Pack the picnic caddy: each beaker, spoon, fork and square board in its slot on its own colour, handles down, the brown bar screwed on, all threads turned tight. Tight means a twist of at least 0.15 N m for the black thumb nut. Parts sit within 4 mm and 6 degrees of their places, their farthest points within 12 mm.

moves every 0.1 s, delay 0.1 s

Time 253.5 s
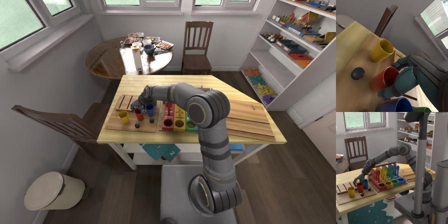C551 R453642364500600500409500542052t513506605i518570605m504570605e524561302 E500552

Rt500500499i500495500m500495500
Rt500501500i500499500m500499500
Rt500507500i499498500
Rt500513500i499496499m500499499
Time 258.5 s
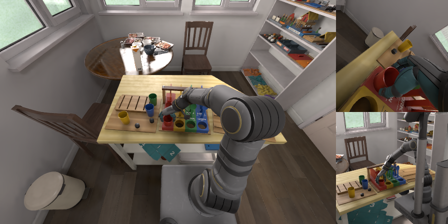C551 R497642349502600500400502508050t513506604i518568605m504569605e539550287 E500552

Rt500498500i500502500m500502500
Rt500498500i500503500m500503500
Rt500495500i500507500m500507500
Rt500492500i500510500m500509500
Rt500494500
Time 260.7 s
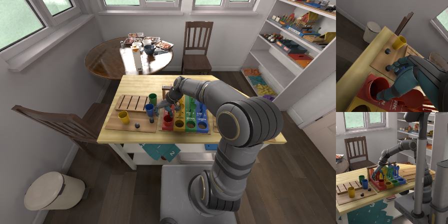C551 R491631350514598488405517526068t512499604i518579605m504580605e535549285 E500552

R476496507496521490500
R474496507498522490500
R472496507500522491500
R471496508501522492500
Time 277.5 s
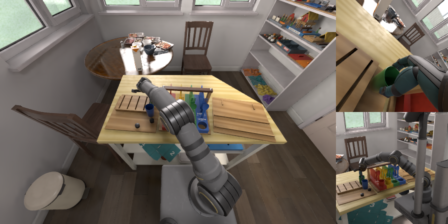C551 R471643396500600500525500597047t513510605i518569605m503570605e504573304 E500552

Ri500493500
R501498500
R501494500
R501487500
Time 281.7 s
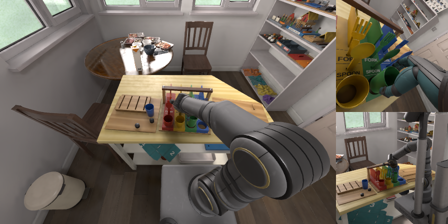C551 R531633347498600500581501558047t513510605i518569605m503570605e536545266 E500552

R501521501
R501519500
R500514500
R500510500
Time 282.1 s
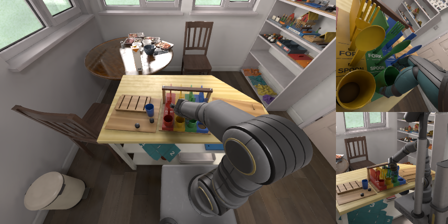C551 R531640347498600500581502558047t513510605i518569605m503570605e534546270 E500552

hold
hold
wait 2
Rt501506500i499496500m500498500
Rt501500500i500499500m500499500
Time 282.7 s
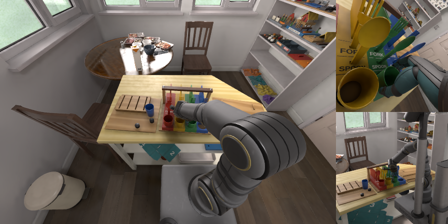C551 R531642347498600500581502558047t513510605i518569605m503570605e533546272 E500552

Rt500499500i500501500m500501500
Rt500499500i500502500m500502500
Rt499498500i500503500m500503500
Rt499497500i500503500m500503500
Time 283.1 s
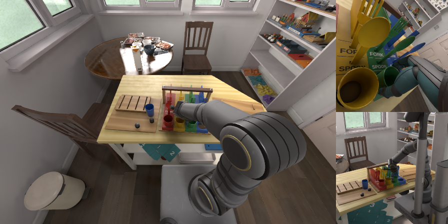C551 R531642347498600500581502558051t513507605i518571606m503571605e533546272 E500552

R501500501t500492500i500508500m500508500
hold
Rt500494500
hold
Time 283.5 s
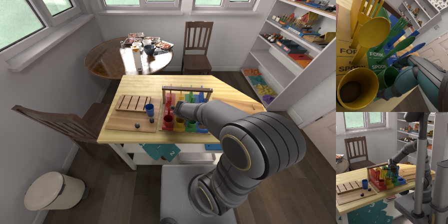C551 R531642347498600500581502558067t513499605i518579606m503580605e533546272 E500552

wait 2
R500499500
R500497500
R501492500
R501484501
R501470501
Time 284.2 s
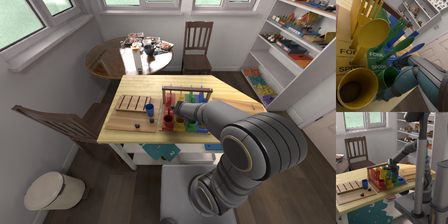C551 R531641347498600500581502558068t513499605i518579606m503580605e534546271 E500552

R500456501
R499445501
R496440502499499500500
R487445506498496499500
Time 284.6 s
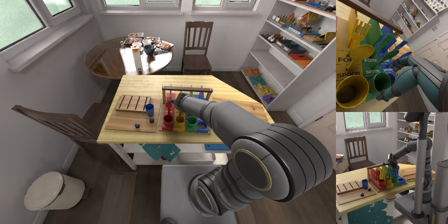C551 R531628347498600500581502558068t513499605i518579606m503580605e537545264 E500552

R476454511497492498500
R462470516496488497500
R452483521496485497500
R446494523497485498500
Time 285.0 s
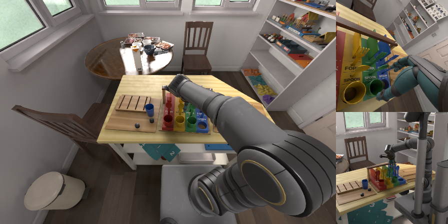C551 R522611351500600497575502566068t513499605i518579606m503580605e536545265 E500552

R444498524498485498500
R444500523500486499500
R444501523501488500500
R444503523502490500500e472511527
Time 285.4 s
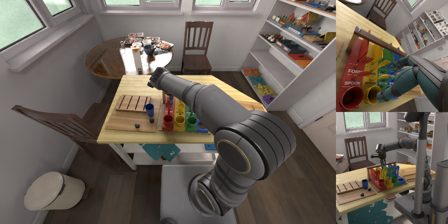C551 R503610358504600495563502577068t513499605i518579606m503580605e528547276 E500552

R445507523502492501500e469514527
R447515522503495502500
R451524521503497502500
R455533519503499503500
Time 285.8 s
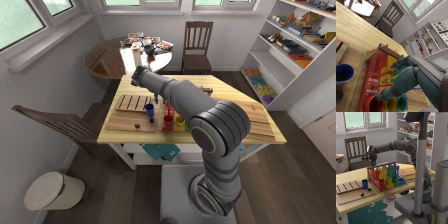C551 R484613366503600497556500583068t513499605i518579606m503580605e518553285 E500552

R459537517
R467533514502501502500
R476526510501501502500
R486515506
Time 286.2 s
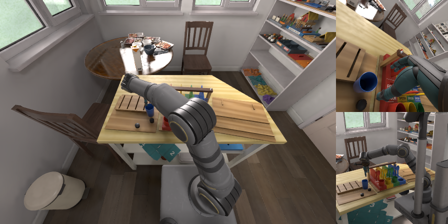C551 R471625371501600499556500583068t513499605i518579606m503580605e509560292 E500552

R494507503
hold
hold
hold
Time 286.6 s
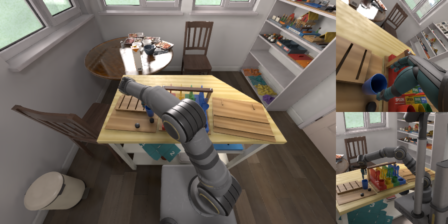C551 R468628373500600500557500582068t513499605i518579606m503580605e507562294 E500552

R502506500
R502514500
R502524501
R501530501
R501531500
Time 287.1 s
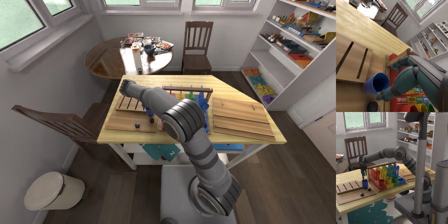C551 R468633373500600500557500582068t513499605i518579606m503580605e506563295 E500552

R501527500
R501519500
R502512500
R501506500
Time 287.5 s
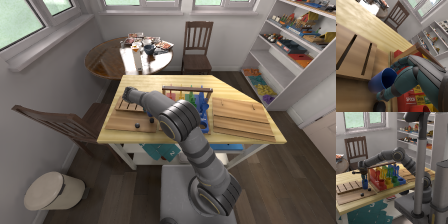C551 R468642373500600500557500582068t513499605i518579606m503580605e505565296 E500552

R501502500
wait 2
Rt500502500i500498500m501497500
Rt500504500i500496500m501495500
hold
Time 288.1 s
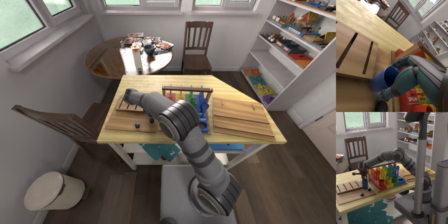C551 R468643373500600500557500582067t513499605i518579606m503579605e504565296 E500552

Rt500504500i500496500m500495500
Rt500503500i500496500m500495500
Rt500504500i500496500m500495500
Ri500496500m500495500
